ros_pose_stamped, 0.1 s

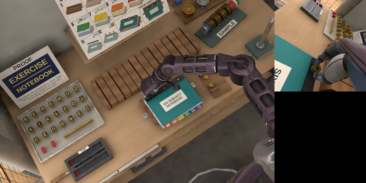R 580 -28 87, 0 -1 -100, 31 95 -1, 3, tips 8 28 104, 17 50 105, 5 38 59, -9 35 52, -18 34 47. Base. Camera 140 264 1413, 34 -18 -92, -64 -76 -9
pose: {position: {x: 0.5804, y: -0.0279, z: 0.0866}, orientation: {x: 0.156, y: 0.988, z: -0.003, w: 0.001}}
gripper: {position: 0.0035}
thumb: {thumb_x: 0.0077, thumb_y: 0.0279, thumb_z: 0.1042}
index: {index_x: 0.0171, index_y: 0.0503, index_z: 0.1054}
middle: {middle_x: 0.0054, middle_y: 0.0376, middle_z: 0.0585}
ring: {ring_x: -0.0087, ring_y: 0.0349, ring_z: 0.0524}
little: {little_x: -0.0178, little_y: 0.0336, little_z: 0.0469}
base: {forward: 0.0000, left: 0.0000, turn_left: 0.000}

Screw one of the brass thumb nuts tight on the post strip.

pose: {position: {x: 0.5807, y: -0.0283, z: 0.0864}, orientation: {x: 0.156, y: 0.988, z: -0.003, w: 0.001}}
gripper: {position: 0.0003}
thumb: {thumb_x: 0.0166, thumb_y: 0.0409, thumb_z: 0.0996}
index: {index_x: 0.0154, index_y: 0.0379, index_z: 0.1005}
middle: {middle_x: 0.0054, middle_y: 0.0375, middle_z: 0.0581}
ring: {ring_x: -0.0088, ring_y: 0.0349, ring_z: 0.0520}
little: {little_x: -0.0174, little_y: 0.0337, little_z: 0.0470}
base: {forward: 0.0001, left: 0.0002, turn_left: 0.000}
